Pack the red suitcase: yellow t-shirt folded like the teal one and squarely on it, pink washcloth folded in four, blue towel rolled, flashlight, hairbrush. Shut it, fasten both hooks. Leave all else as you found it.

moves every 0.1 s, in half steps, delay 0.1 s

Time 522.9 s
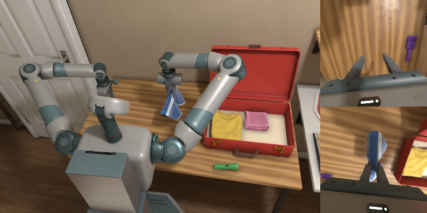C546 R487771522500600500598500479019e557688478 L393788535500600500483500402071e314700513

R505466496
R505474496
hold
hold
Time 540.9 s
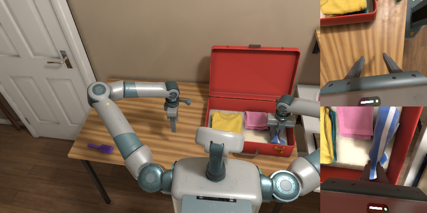C546 R621807470500600500598500479019e680719413 L489788486499600500484500401071e410700464

R489436502e489464502
R490440500e492472501
R493456500
hold
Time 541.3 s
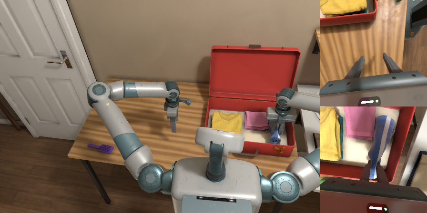C546 R619797471500600500598500479019e679714412 L489788486499600500484500401071e410700464

hold
hold
hold
hold
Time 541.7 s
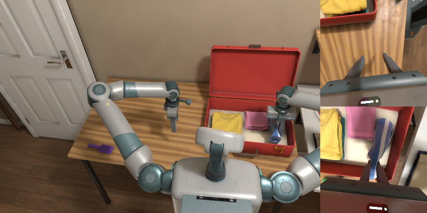C546 R619796471500600500598500479019e679713412 L489788486499600500484500401071e410700464

hold
hold
hold
hold
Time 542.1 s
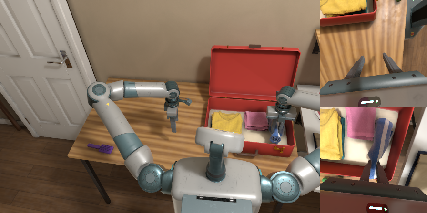C546 R619796471500600500598500479019e679713412 L489788486499600500484500401071e410700464

hold
hold
hold
hold
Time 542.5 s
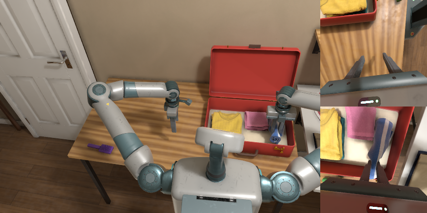C546 R619796471500600500598500479019e679713412 L489788486499600500484500401071e410700464

hold
hold
R496498505488500503500
R493500510474500505500
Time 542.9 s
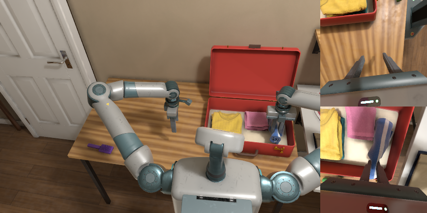C546 R619796471500600500598500479019e679713412 L489788486499600500484500401071e410700464

R492500514465500506500
R489502514464500508500
R492502511470500507500
R494502508474500505500
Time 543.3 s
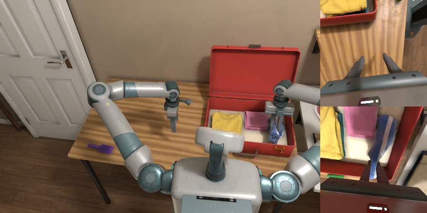C546 R618796473496598481598500478019e675713420 L489788487499600500484500401071e410700464

R496504505479500504500
R496504505485500504500
R498506503489500502500
R499508502
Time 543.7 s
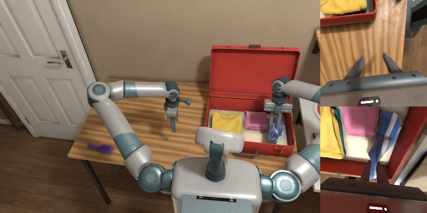C546 R617797474493595469598500478019e671714427 L489788486499600500484500401071e410700464

R500512500
R501518498504500498500e500502500
R505524496510500497500
R508528493514500498500
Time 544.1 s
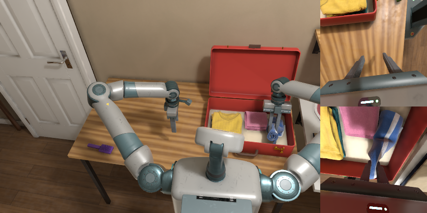C546 R617800475493595468598500478019e670716429 L489788486499600500484500401071e410700464

R514530491517500498500
R522532487520500497500
R530532483521500496500
R536532482521500496500
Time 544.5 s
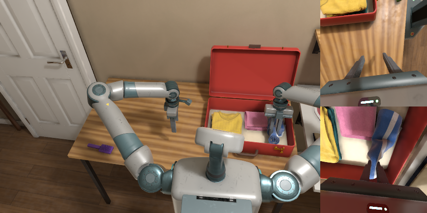C546 R620805473495597477598500478019e673717424 L489788486500600500484500401071e410700463

R536530482521500496500
R538530483519500495500
R532528484518500496500
R525526487516500495500
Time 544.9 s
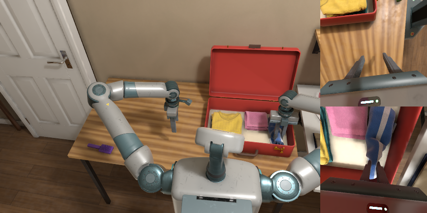C546 R626811471497599489598500478019e679720416 L489788486500600500484500401071e410700463

R513522490515500496500e515508474
R505518494512500497500
R499514494510500497500
R496512495508500499500
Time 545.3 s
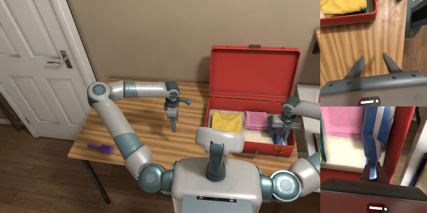C546 R629815469499600497598500478019e682722410 L489788486499600500484500401071e410700464

hold
hold
hold
hold
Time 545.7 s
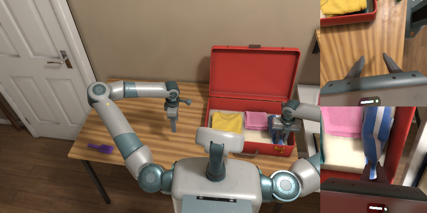C546 R628816469499600500598501478019e683723408 L489788486499600500484500401071e410700464

R496500492
R494500485501500498510
R491502486500500497500
R492502491500500497513
R492502497499500494500
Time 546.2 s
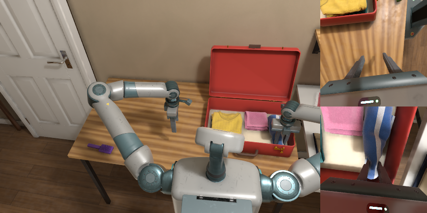C546 R627816467500600500598500478042e683723408 L489788486499600500484500401071e410700464

R491502498499500494514
R488498499498500493500
R487490500498500493500
R487476500
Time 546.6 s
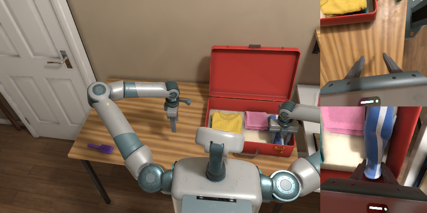C546 R626817467503600499598497478056e682723411 L489788486499600500484500401071e410700464

R489462504500500497504
R491444506
R494432508
R496430509e494468498
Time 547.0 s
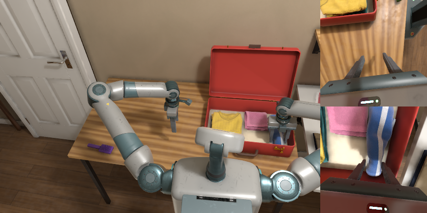C546 R624811468505600499597495478060e680720413 L489788486499600500484500401071e410700464

R499436512500500500505e494470498
R501446521e492474504
R504454531500500500504e488478513
R508462546e482480524
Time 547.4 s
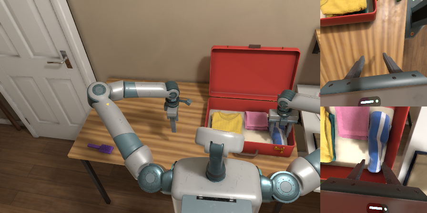C546 R624800471505600499597495478069e680715412 L489788486499600500484500401071e410700464

R510466563500500500503
R515472579
R518474592500500500504
R521480604
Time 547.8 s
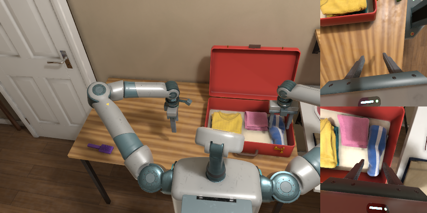C546 R626795482505600498597495478076e677712416 L489788486499600500484500401071e410700464

R522484607e457494563
R516490578
hold
R503496512
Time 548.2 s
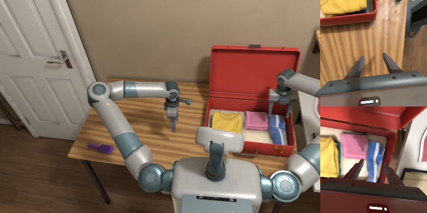C546 R630793497504600498597495478076e670711426 L489788487499600500484500401071e410700464

hold
hold
hold
R503522512501500496500
R506546525499500494500
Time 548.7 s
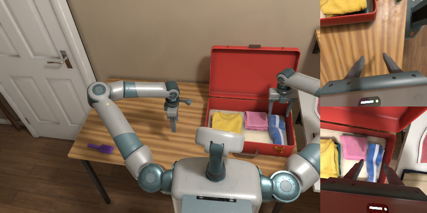C546 R630793498505600499597495478076e670711427 L489788486499600500484500401071e410700464

R510562530499500494500
R509564527499500494500
R507558518
R504552508e490522520
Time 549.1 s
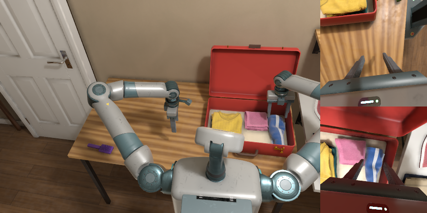C546 R631801503507600498597492478076e667715431 L489788487499600500484500401071e410700464

R500546503
R500542500
R500538500
R501534498500500500493
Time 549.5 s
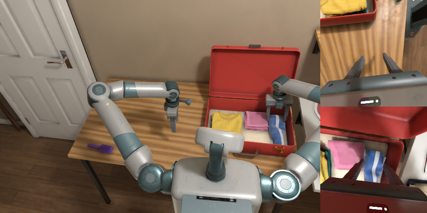C546 R632810504509600498597491478076e666718434 L489788486499600500484500401071e410700464

R501530498
R504526498500500500488
R504520498
R507514498502500501476
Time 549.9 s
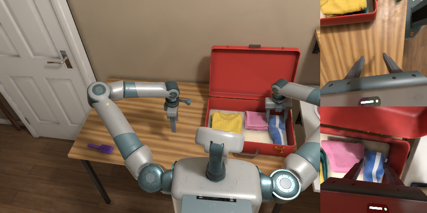C546 R632816504508600498597491478076e666721435 L489788486499600500484500401071e410700463

hold
R504502498502500501490
R502498497502500501490
R502496497500500503490
